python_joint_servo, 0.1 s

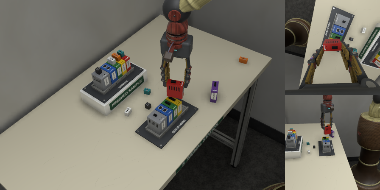R joints -16 17 27 87 0 48 94, 610 170 1064, 1 1 -100, 98 20 2, 55. Torso joints 305. Camera 245 895 1842, 40 -57 -72, -86 -50 -8
arm.servo_j([-0.281, 0.303, 0.463, 1.510, 0.006, 0.844, 1.646])
arm.gripper.move(0.055)
torso.move(0.305)

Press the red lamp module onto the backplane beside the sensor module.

arm.servo_j([-0.233, 0.314, 0.486, 1.523, -0.004, 0.802, 1.881])
arm.gripper.move(0.047)
